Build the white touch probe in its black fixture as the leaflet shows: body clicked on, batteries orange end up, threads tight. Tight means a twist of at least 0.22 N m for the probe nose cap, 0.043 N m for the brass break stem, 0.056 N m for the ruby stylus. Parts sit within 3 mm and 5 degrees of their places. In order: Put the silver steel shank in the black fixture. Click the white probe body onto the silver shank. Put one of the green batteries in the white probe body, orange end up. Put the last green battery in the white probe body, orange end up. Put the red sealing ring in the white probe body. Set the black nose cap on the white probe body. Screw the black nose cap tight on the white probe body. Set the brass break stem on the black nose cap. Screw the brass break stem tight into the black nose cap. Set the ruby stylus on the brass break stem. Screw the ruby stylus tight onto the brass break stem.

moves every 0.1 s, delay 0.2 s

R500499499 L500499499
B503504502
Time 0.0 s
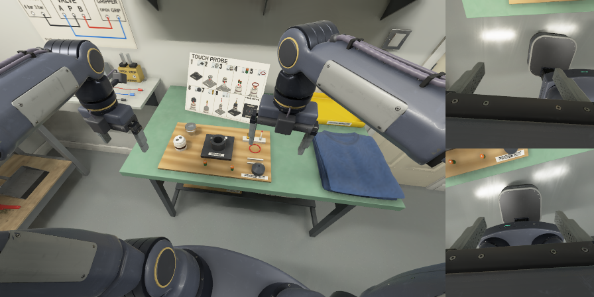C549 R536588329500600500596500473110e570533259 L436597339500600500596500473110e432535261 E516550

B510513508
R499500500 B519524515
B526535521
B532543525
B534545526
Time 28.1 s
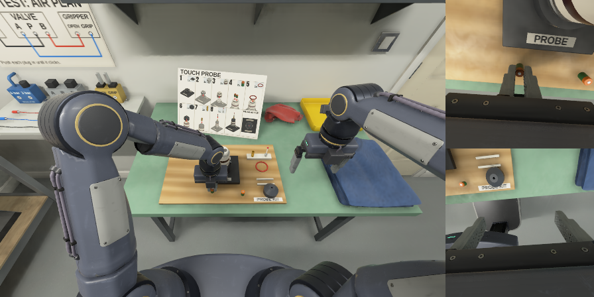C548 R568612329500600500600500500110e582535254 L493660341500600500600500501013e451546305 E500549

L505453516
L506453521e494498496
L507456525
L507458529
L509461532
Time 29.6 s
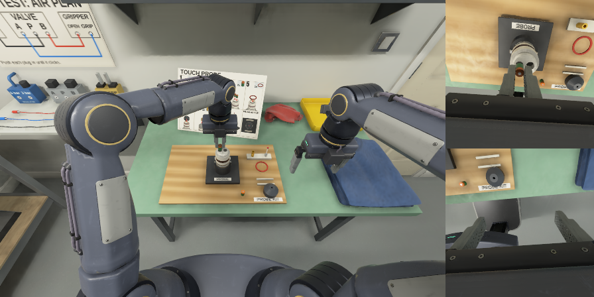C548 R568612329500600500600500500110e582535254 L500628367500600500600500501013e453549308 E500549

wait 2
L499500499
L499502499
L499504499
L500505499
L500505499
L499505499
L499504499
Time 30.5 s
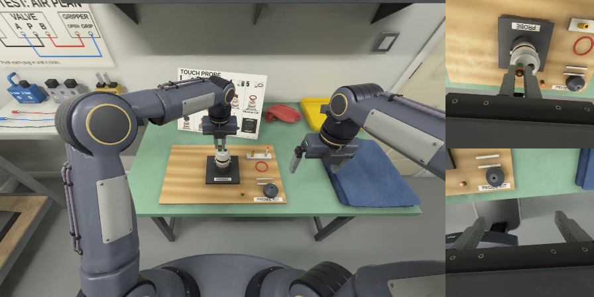C548 R568612329500600500600500500110e582535254 L500630367500600500600500501013e453549308 E500549

L499504499
L499505499
L500504499
hold
hold
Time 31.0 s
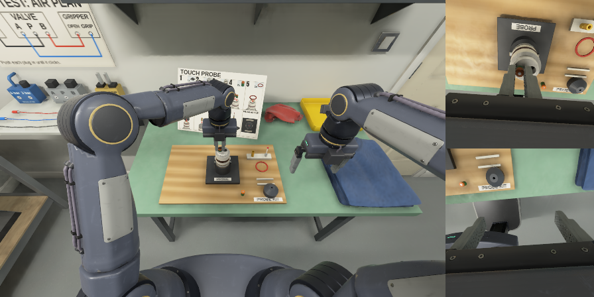C548 R568612329500600500600500500110e582535254 L500632367500600500600500501013e453549309 E500549

hold
hold
hold
L499500498
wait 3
L499500499500500500514
L499500499500500500512
hold
hold
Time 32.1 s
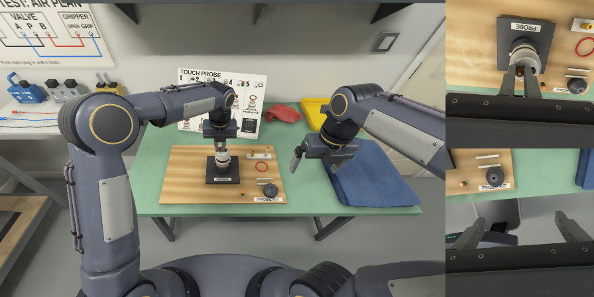C548 R568612329500600500600500500110e582535254 L500633367500600500600500501013e453549309 E500549

hold
hold
hold
hold
hold
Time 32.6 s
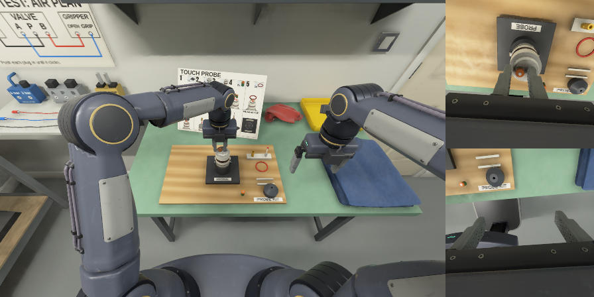C548 R568612329500600500600500500110e582535254 L500633367500600500600500501025e453550309 E500549

hold
R490502501500500500460 L498489498
R480507503500500500460 L494478496
R469518505500500500460 L480475488
R463529506 L466478479
R460534506500500500460 L457487473
R460536506501500500460 L453495471
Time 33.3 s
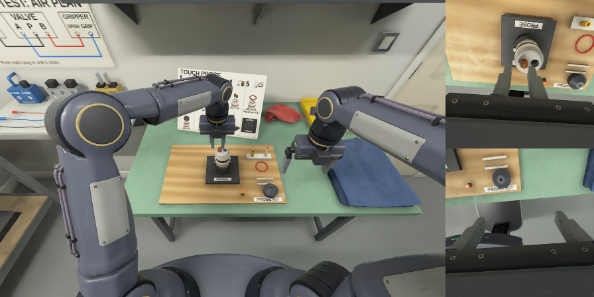C548 R560616331500600500600500500108e580535259 L496626365500600500600500501025e450546305 E500549

R461536506501500500460 L452500471
R460538506501500501467 L452501470
R461537507 L452502470
R463536507 L453502470499500500500
R466535506500500500500 L453502470
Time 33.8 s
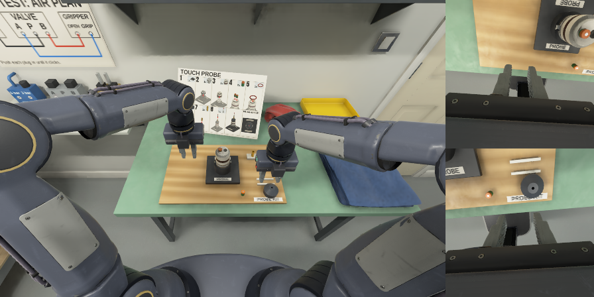C548 R539636335500600500600500500035e570534277 L472623350500600501600500501025e434538286 E500549

R472532504 L453502470
R482524503 L457501473
R490517502 L461501475
R497508500 L472501482
L481501488
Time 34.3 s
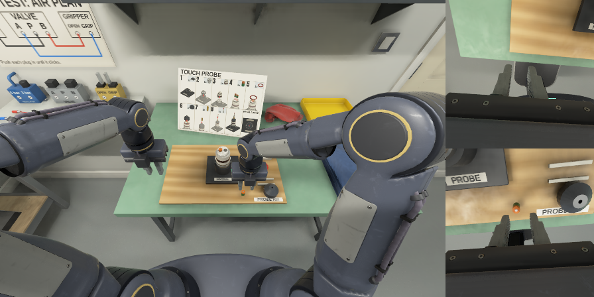C548 R524654338501600499600499500031e555539294 L447625335500600500600500501025e425535266 E500549

L491500493
hold
hold
hold
hold
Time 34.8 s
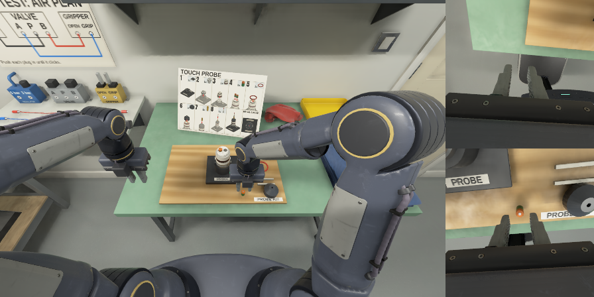C548 R523656338500600500600500500031e554540295 L438625329500600500600500501025e424535259 E500549

hold
R501499499
L501499499
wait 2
L501500499
R501501499
R500507499
R500514499
R500515500
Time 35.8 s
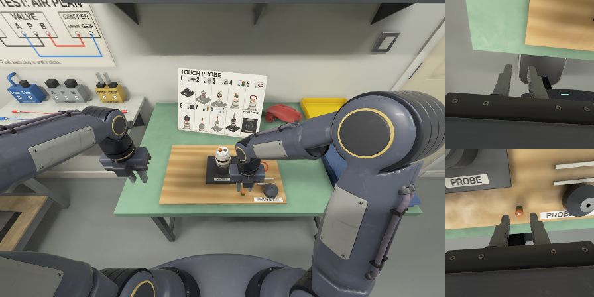C548 R523657338500600500600500500031e554540295 L438626329500600500600500501025e424535259 E500549

R501512499
R501506499
hold
hold
R500499499501500500469
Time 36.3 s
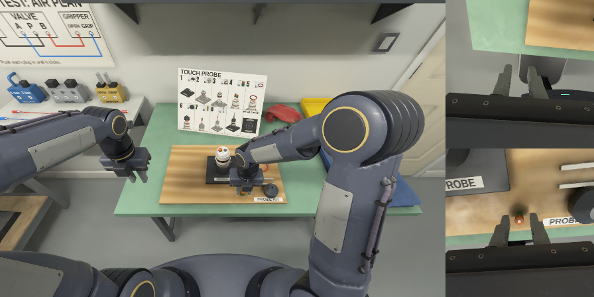C548 R523663338500600500600500500031e552543299 L438626329500600500600500501025e424535259 E500549

hold
hold
hold
hold
hold
hold
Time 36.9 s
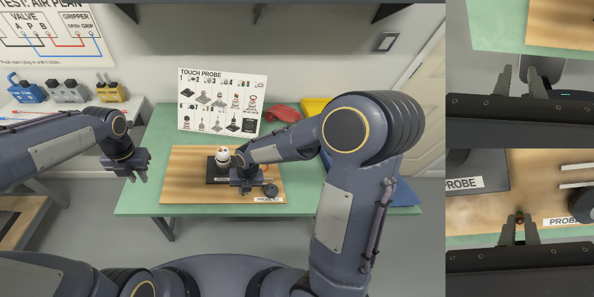C548 R523663338500600500600500500013e552542299 L438626329500600500600500501025e424535259 E500549

hold
R500490500
R499478501500503500500
R496466506500517500500
R493458512500532500500
R489456518500541500500
R485456524500546500500
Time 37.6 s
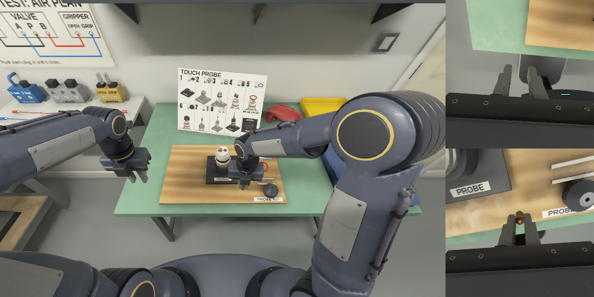C548 R521652340500600500599500483013e553540294 L438626329500600500600500501025e424535259 E500549

R483460528500547500500
R481462531500548500500
R480466533500548500500
R480472533501545500500
R482485529501536500500
